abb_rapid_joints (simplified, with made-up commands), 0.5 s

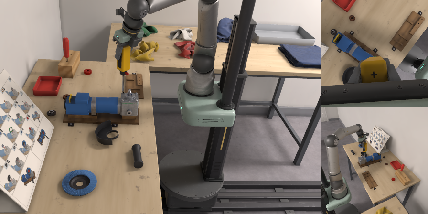R joints -76 12 -41 91 -12 78 87, 436 248 282, 22 -26 -94, -76 -66 0, 42. Torso joints 452. Camera 419 1464 847, -11 -83 -55, -99 7 8
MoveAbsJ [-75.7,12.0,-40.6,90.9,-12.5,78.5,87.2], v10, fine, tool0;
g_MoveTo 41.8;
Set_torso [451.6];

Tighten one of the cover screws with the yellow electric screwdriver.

MoveAbsJ [-75.6,12.2,-40.4,92.4,-12.5,76.7,87.8], v20, fine, tool0;
g_MoveTo 1.4;
